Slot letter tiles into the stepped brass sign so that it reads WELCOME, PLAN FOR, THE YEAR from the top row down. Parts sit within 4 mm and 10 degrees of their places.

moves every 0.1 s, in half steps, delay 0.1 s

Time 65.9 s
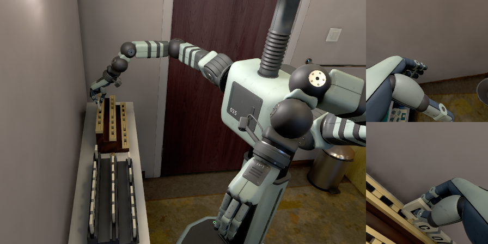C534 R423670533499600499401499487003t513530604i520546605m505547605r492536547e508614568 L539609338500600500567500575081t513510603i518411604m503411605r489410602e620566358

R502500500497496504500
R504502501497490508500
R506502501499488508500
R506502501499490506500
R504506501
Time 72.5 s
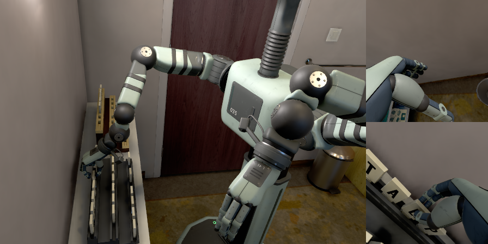C534 R442692436500600500402500480013t513528604i520553605m505553605r492534555e479599491 L539610338500600500567500575081t513510603i518411604m503411605r489410602e621566358

R502502502t500503500i500496500m500496500
Rt500503500i500496500m500495500
R502496502t500503500i500496500m500495500
R500482502t500498500i500495500m500499500
R500464502t500501500i500499500m500499499
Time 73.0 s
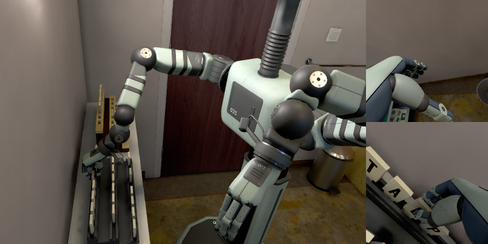C534 R442692436500600500402500480006t513529605i520548605m505547606r492534556e479598491 L539610338500600500567500575081t513510603i518411604m503411605r489410602e621566358

R501438506t500507498i499499499m500497498r500500499
R500418512t501512497i499498499m500495498r500500497
R496410528t501512496i499496498
R494418548t501511496i499495498m499494498e505458557
R489446571i499494498r500500498
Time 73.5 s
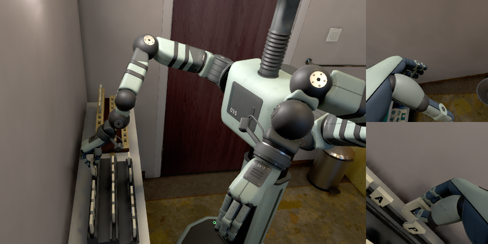C534 R441674439500600500402500480004t513531604i520548605m506547605r492534553e481586500 L539610338500600500567500575081t513510603i518411604m503411605r489410602e621566358

R484476591r500500498
R480494604500502500500r500500498
R480498608
R482498609498502502500m500494497r500500498
R482498609498502502500e523520604
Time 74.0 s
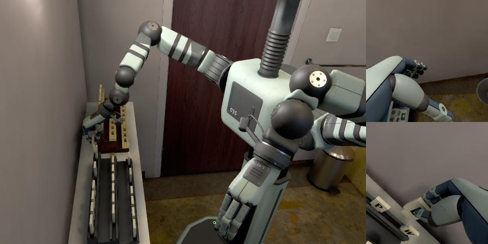C534 R436669464499600499402499481003t513531604i520547605m505547606r492534551e483585526 L539610338500600500567500575081t513510603i518411604m503411605r489410602e621566358

R482498609500504502500e527530600
R482498609r500501498
R482498609500502500500
R480498608498502500500
R480498606
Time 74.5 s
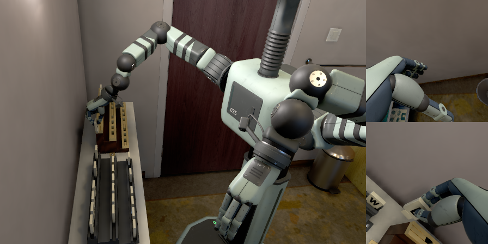C534 R431668493498600499401498483003t513531604i520547605m506546605r492535548e494594552 L539610338500600500567500575081t513510603i518411604m503411605r489410602e621566358

R482498607i499495498r500501499
R483502599
R484504591
R489508567
R494510544
